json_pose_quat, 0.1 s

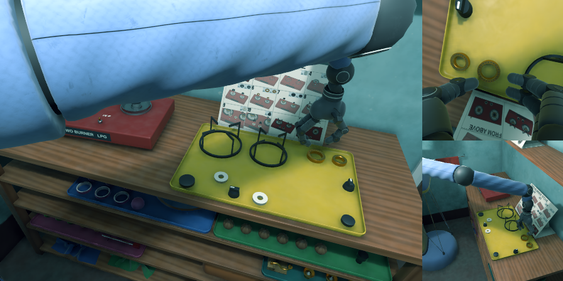R 890 -679 74, 0 -2 -100, -35 94 -2, 53, tips 0 -39 163, 15 37 164, -15 37 164. Base. Camera 14 -562 677, 75 24 -61, 33 -94 5
{"arm": {"position": [0.890, -0.679, 0.074], "rotation": [0.000, -0.178, 0.984, -0.009], "gripper": 0.053, "thumb": [0.000, -0.039, 0.163], "index": [0.015, 0.037, 0.164], "middle": [-0.015, 0.037, 0.164]}, "base": [0.000, 0.000, 0.000]}

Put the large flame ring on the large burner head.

{"arm": {"position": [0.891, -0.685, 0.057], "rotation": [0.003, -0.178, 0.984, -0.012], "index": [0.015, 0.038, 0.164], "middle": [-0.015, 0.038, 0.164]}}
